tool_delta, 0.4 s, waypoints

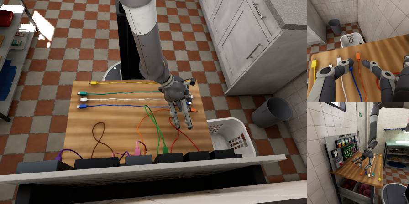R 240 701 379, 67 73 -13, -21 2 -98, 24, tips 0 -24 176, 30 125 157, 0 23 178, -30 123 158. Camera 1565, 10 88 47, 99 -11 0

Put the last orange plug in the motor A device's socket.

R497502543492500510501t500500500i500500500m500501499r500502499
